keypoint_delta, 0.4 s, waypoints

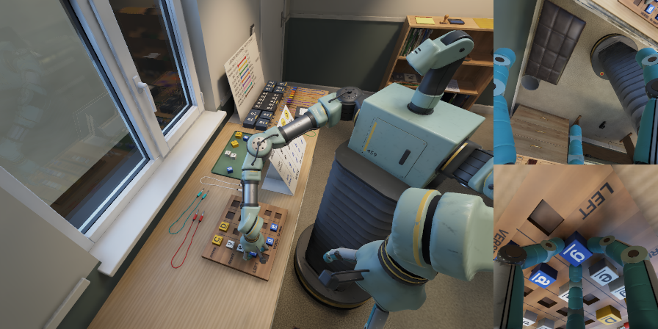R -28 975 412, 1 100 2, -100 0 9, 32, tips 0 -24 146, 21 12 147, -21 12 147. L 183 468 115, 0 100 0, -59 0 81, 142, tips 0 82 147, 71 -41 147, -71 -41 147. Base. Camera 1820, -4 73 68, 100 6 0

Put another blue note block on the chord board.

R500502500505499499496499500t500498500i501501500m499501500 L500500500 B500500500
